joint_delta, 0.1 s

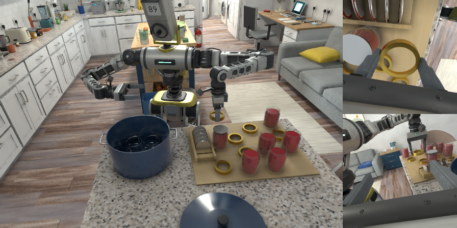R joints 26 67 -36 125 -26 54 -84, 297 -92 1130, -17 99 0, 99 17 0, 110. L joints 114 78 -110 128 -83 90 148, 329 305 1043, 0 0 -100, -99 -16 0, 71. Torso joints 468. Base. Camera 1315 364 1664, -82 -24 -53, -24 97 -7

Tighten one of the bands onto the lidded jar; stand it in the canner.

R502500501501501499503500 L557441467389541509550490 T498 B500500500
